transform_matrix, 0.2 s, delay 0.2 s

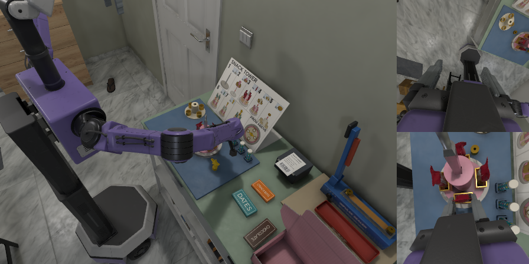R 498 -364 101, 2 51 -86, 100 -5 0, 38. L 443 226 543, 0 0 -100, 0 -100 0, 94. Base. Camera -56 -882 1056, 43 48 -76, 74 -67 0
right matrix: 0.047 0.999 0.022 0.498 0.860 -0.051 0.508 -0.364 0.509 -0.005 -0.861 0.101; gripper: 0.038
left matrix: 1.000 0.001 0.002 0.443 0.001 -1.000 0.000 0.226 0.002 0.000 -1.000 0.543; gripper: 0.094
base: 0.000 0.000 0.000

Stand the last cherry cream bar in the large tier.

right matrix: 0.046 0.999 0.022 0.498 0.860 -0.051 0.507 -0.364 0.507 -0.005 -0.862 0.100; gripper: 0.053
left matrix: 1.000 0.000 0.002 0.443 0.000 -1.000 0.000 0.226 0.002 0.000 -1.000 0.543
